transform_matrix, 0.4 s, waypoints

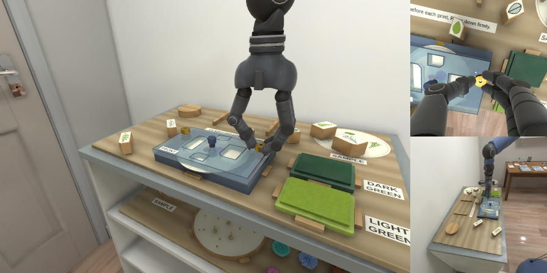R 697 -432 72, 0 0 -100, 21 -98 0, 10, tips 0 -17 175, 15 16 177, -15 16 176. Camera 321 -587 276, 70 57 -43, 61 -79 -5
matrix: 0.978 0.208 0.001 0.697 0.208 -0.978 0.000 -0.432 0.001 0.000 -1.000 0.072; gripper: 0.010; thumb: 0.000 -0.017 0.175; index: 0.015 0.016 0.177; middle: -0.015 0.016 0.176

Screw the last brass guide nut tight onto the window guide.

matrix: 0.839 -0.543 0.001 0.700 -0.543 -0.839 0.008 -0.432 -0.004 -0.007 -1.000 0.071; gripper: 0.000; thumb: 0.000 0.009 0.162; index: 0.015 -0.002 0.169; middle: -0.015 -0.004 0.167
